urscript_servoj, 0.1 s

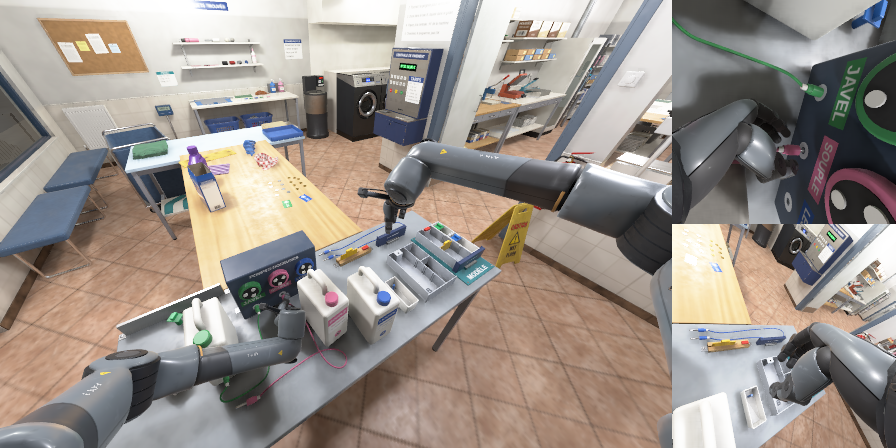R joints 88 57 -83 86 -114 67 -112, 656 -131 1268, 0 -1 -100, 97 -23 0, 34, tips 17 22 124, 26 72 124, 6 72 124, -13 40 67. L joints 31 36 -79 77 0 -61 -100, 588 215 934, 95 14 -30, 33 -31 89, 37, tips 16 -21 123, 26 -73 125, 6 -75 125, -12 -33 67. Torso joints 921. Base. Camera 136 4 1687, 77 3 -63, 4 -100 0
servoj([1.5384, 1.0016, -1.4413, 1.4959, -1.9884, 1.1704, -1.9624]) # right
rq_move(165) # right
set_thumb([0.017, 0.022, 0.124]) # right
set_index([0.026, 0.072, 0.124]) # right
set_middle([0.006, 0.072, 0.124]) # right
set_ring([-0.013, 0.040, 0.067]) # right
servoj([0.5472, 0.6280, -1.3837, 1.3466, 0.0049, -1.0684, -1.7529]) # left
rq_move(157) # left
set_thumb([0.016, -0.021, 0.123]) # left
set_index([0.026, -0.073, 0.125]) # left
set_middle([0.006, -0.075, 0.125]) # left
set_ring([-0.012, -0.033, 0.067]) # left
set_torso([0.921])
set_base([0.000, 0.000, 0.0000])

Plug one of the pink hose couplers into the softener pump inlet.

servoj([1.5382, 1.0012, -1.4413, 1.4949, -1.9882, 1.1700, -1.9629]) # right
set_thumb([0.017, 0.021, 0.123]) # right
set_index([0.026, 0.073, 0.124]) # right
set_ring([-0.013, 0.040, 0.066]) # right
servoj([0.5453, 0.6297, -1.3839, 1.3538, 0.0033, -1.0735, -1.7519]) # left
rq_move(158) # left
set_middle([0.006, -0.074, 0.125]) # left
set_ring([-0.013, -0.033, 0.068]) # left
set_base([0.000, 0.000, 0.0004])
